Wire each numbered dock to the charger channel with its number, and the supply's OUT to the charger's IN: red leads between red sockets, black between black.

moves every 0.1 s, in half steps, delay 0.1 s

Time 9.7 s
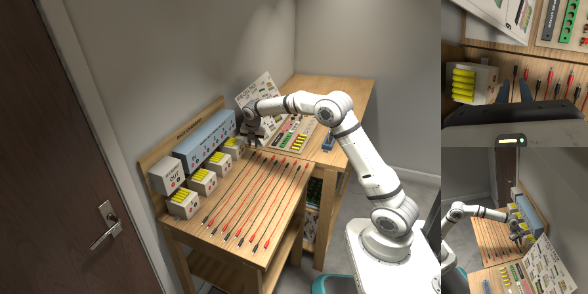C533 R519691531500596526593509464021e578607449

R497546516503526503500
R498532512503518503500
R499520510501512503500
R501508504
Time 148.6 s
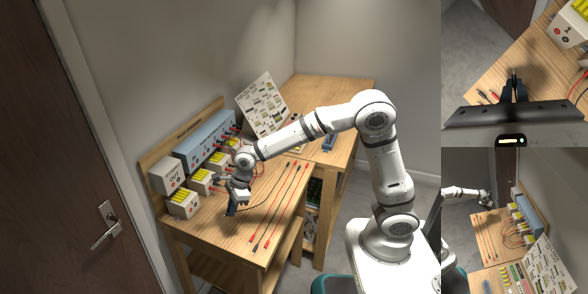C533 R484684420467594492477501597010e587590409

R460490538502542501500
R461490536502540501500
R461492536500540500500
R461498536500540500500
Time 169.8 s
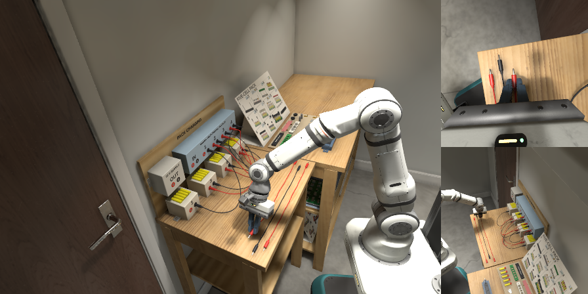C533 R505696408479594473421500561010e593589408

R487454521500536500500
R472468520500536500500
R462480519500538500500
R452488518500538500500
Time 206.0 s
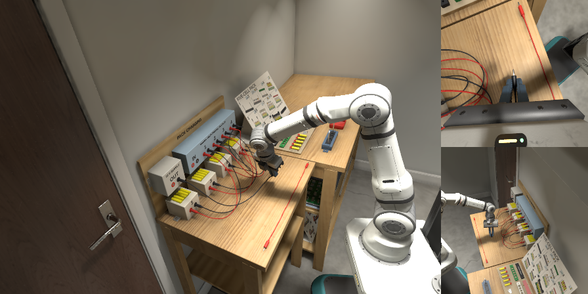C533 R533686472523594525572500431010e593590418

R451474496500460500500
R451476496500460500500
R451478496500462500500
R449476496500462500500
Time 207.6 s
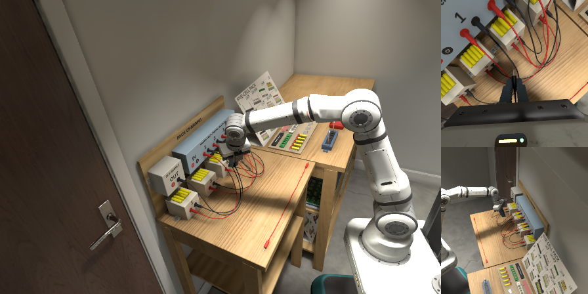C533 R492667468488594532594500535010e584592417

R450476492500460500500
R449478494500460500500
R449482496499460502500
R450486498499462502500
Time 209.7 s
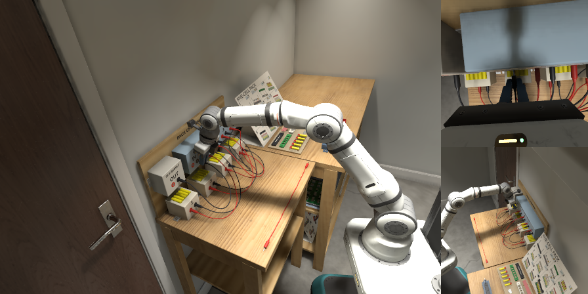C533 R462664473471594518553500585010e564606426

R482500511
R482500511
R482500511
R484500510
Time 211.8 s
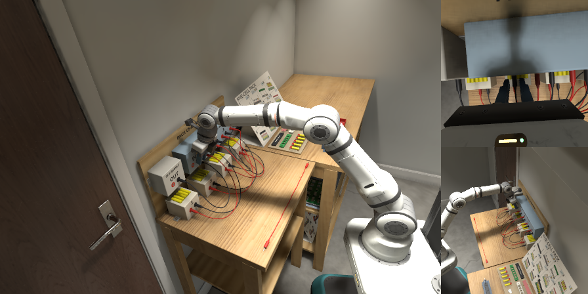C533 R461662473470594518551500586021e566604426

R555492455500474500500
R558504445500468500500
R556516438498464499500
R553524435499462497500
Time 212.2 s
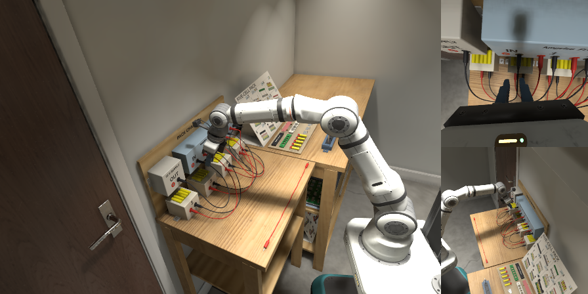C533 R472661463467594512533500594021e579595420

R551528435501460498500
R550528432500460500500
R551528433500462500500
R551530435498462499500
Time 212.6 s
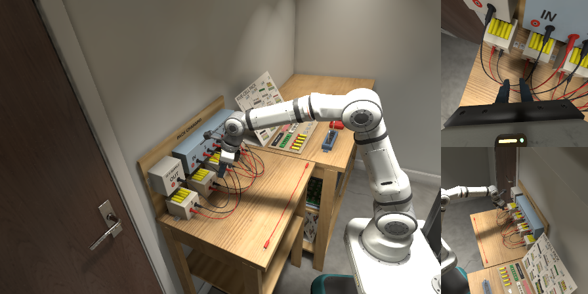C533 R483667449465594502505499600021e589590415

R551530435499460497500
R551530435501460498500
R551528435500460500500
R551528435498462499500
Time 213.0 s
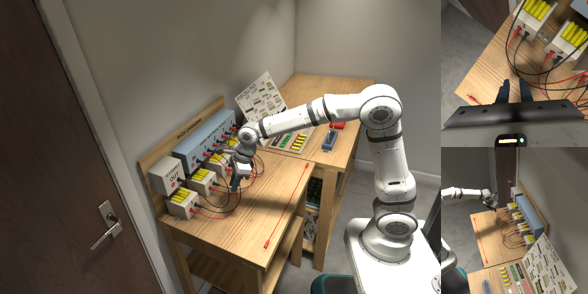C533 R493673435466594493477499597021e597587410

R551530435498462499500
R551530433500460500500
R553528435500460500500
R553528435501462498500
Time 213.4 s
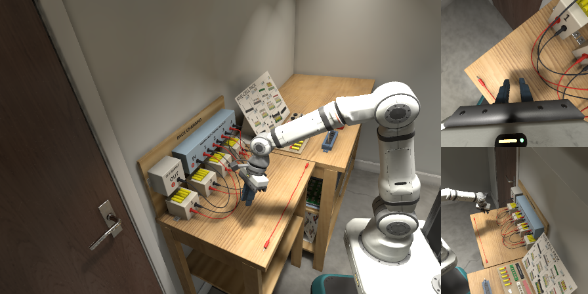C533 R503679423469594484454499589021e603586408

R553530435501462498500
R548534438501460498500
R540538442498462499500
R526546452498464499500
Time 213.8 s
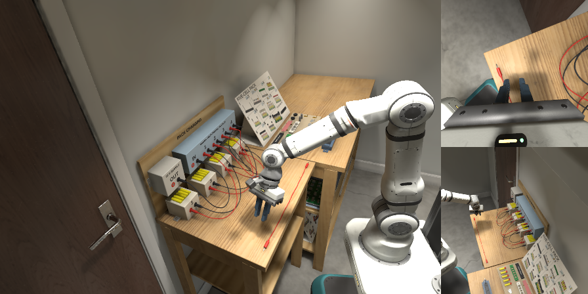C533 R514686408476594476428499569021e608585405

R514548463498470499500
R506542475500478500500
R501530485500486500500
R498518493500492500500
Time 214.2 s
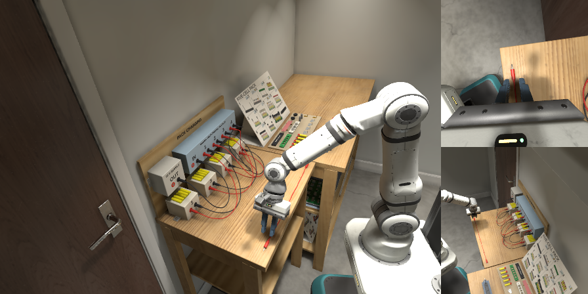C533 R517695401481594472416499554021e602586405

hold
hold
hold
hold
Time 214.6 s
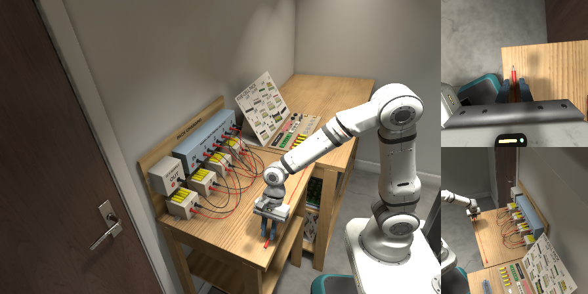C533 R517697400482594471415500552021e601586406

hold
R499508497
R498518493
R495528490
R495530490
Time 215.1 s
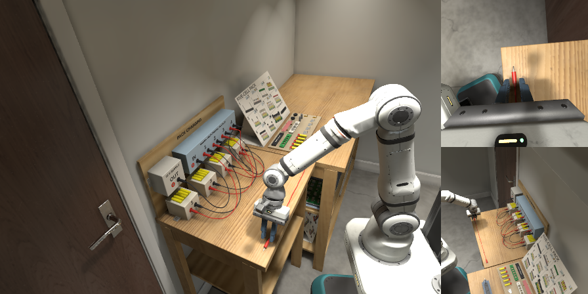C533 R516700399482594471415500552021e599587406

R494524492
R497516495
R499506497
hold
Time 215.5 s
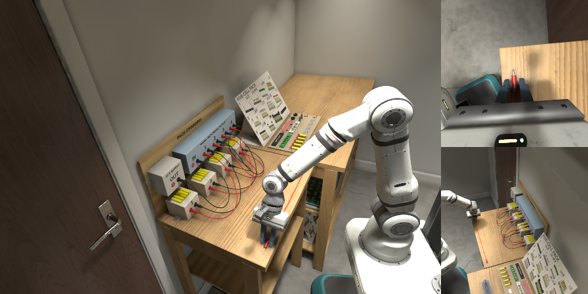C533 R516704398482594471415500552020e596588406

R500502500500500500480
hold
R498502499500500500500
hold
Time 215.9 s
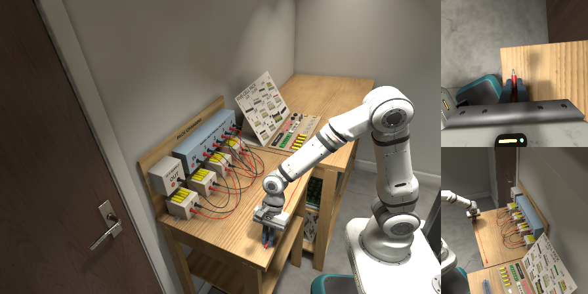C533 R516704398482594471415500552010e596588406

hold
hold
hold
hold
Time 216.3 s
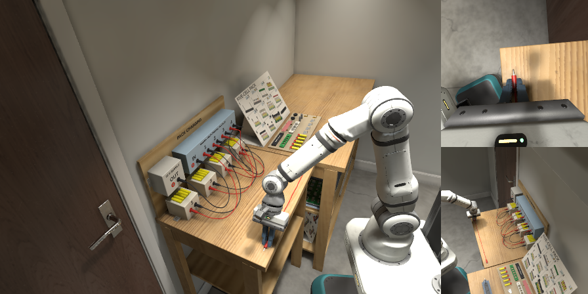C533 R516704398482594471415500552010e596588406

R499496502
R502486507500502500500
R506464513500510500500
R507446517500516500500
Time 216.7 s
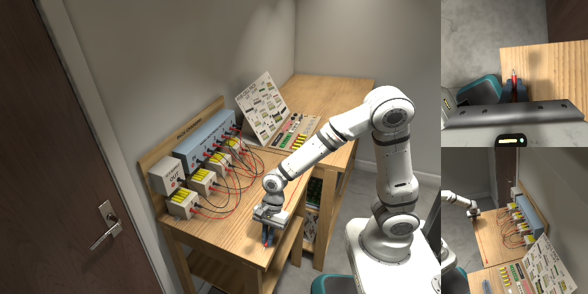C533 R516701399481594471416500555010e599587406

R503434522500524500500
R491430529500532500500
R473436531500538500500
R455446529500540500500
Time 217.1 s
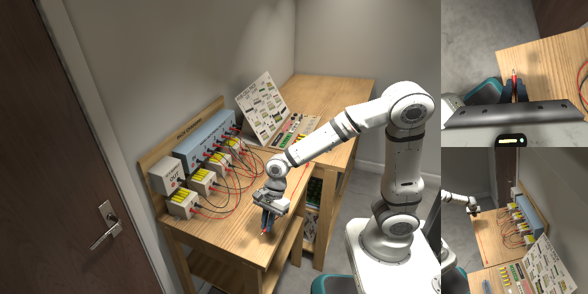C533 R515688404476594475428500569010e607585405

R439460531500540500500
R431466530500540500500
R425470530500540500500
R425470530500540500500
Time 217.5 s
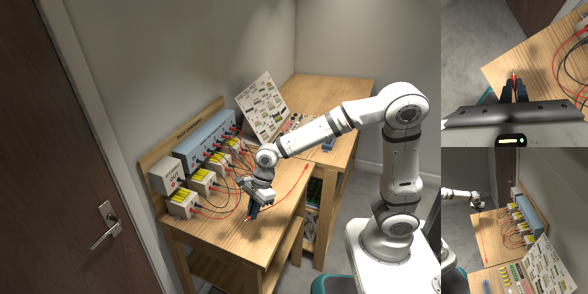C533 R501679411470594484454500589010e602586406

R425468530500540500500
R427468529502540501500
R427470529501540503500
R427470529499540502500
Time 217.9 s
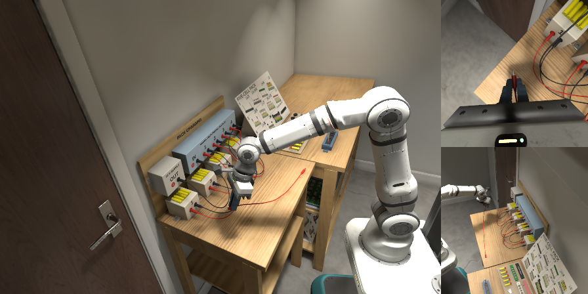C533 R485673417467594494481500598010e592589407

R429468531499540502500
R427468531500542500500
R429468529500542500500
R429470529500540500500
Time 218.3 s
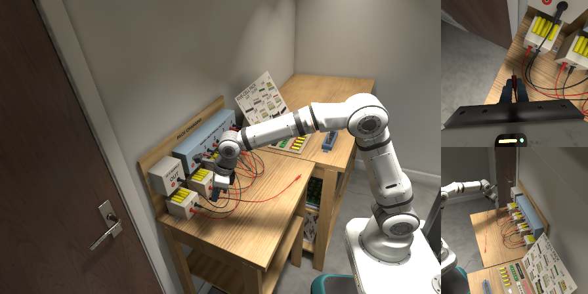C533 R470666424467594503511500599010e580593408

R429472531502540501500
R428476533501540503500
R428486533499538502500
R432498535500534500500
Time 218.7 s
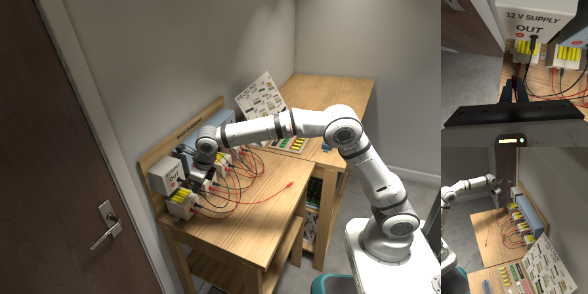C533 R455661431469594513538500592010e566601410

R441510533500528500500
R452518531502520501500
R470514522501510503500
R482508511499504502500
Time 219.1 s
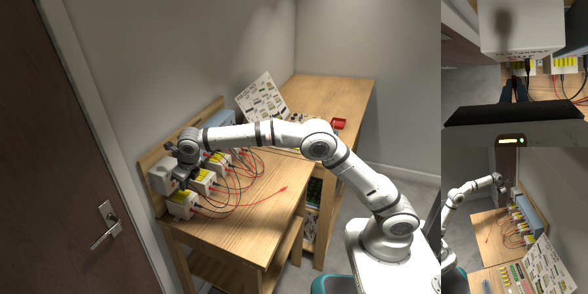C533 R445664437471594518552500585010e554611412

R492502504
hold
hold
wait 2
R495498503
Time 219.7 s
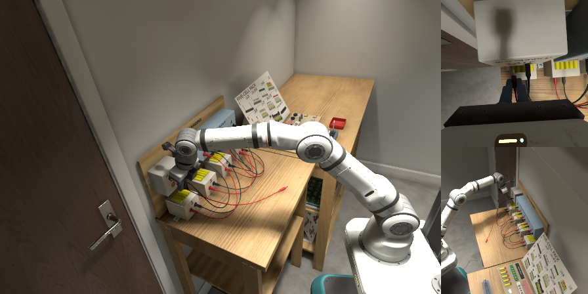C533 R444664437471594518552500585010e553612413

R490498505
R487500508
R486500510
R484498510
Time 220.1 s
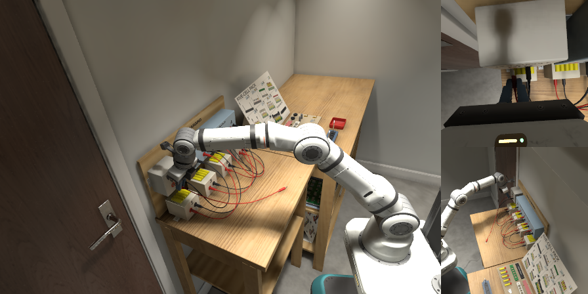C533 R442664439471594518552500585010e550615413

R482500511
R482500511
R482500511
R484502511
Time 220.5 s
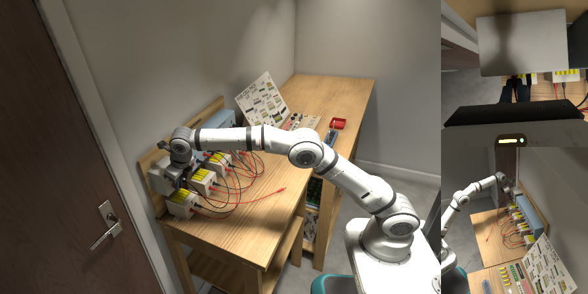C533 R440664440472594517552500585010e547618414

R484502510
R486502510
hold
R494502506
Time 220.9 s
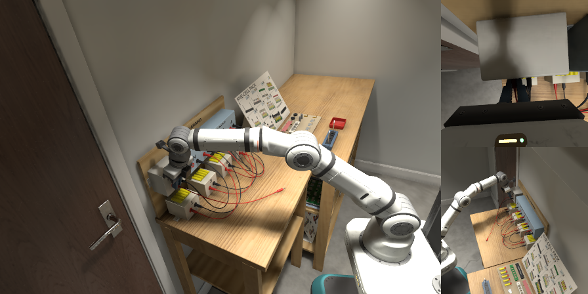C533 R439664440472595517552500585010e546620415

R502502501
hold
hold
R502500501
